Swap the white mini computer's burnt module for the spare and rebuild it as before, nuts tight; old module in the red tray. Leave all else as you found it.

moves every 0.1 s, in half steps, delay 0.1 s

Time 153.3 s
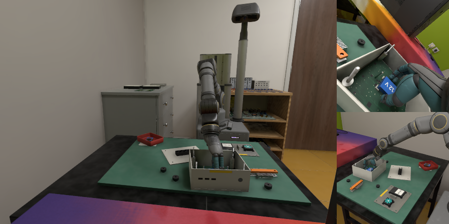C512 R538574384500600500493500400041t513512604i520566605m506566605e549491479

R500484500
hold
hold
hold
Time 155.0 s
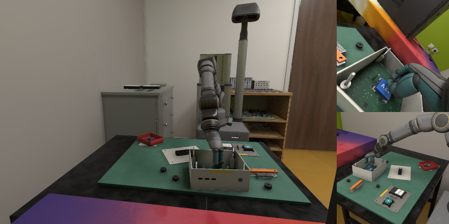C512 R538571384500600500493500400000t514539601i519547604m505546603e550490480

R500502500t499490504
hold
Rm500502500
hold
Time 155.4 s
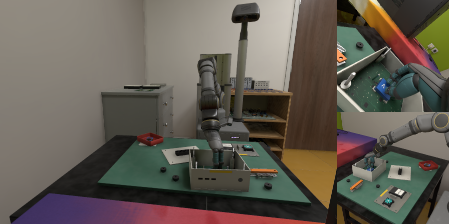C512 R538572384500600500493500400009t512529605i520550606m505550605e549490479

hold
R498500500
hold
R498502500
R500504500
R500508500
R500514500
R500520502
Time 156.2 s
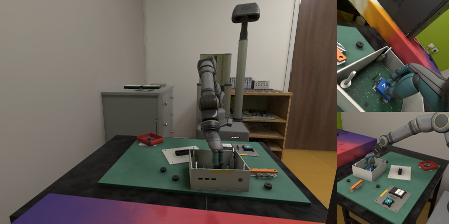C512 R538573384500600500493500400009t512529605i520550606m505550605e549491479

R500524502
R500530504
R500534506
R498538506
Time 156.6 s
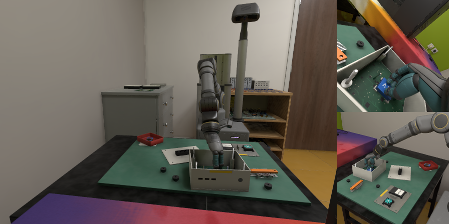C512 R539574384500600499493499400009t512528605i520550605m505550604e549491479

R498538506t500500499
R498538506i499500500m500500501
R500536506504500500500
R500534506
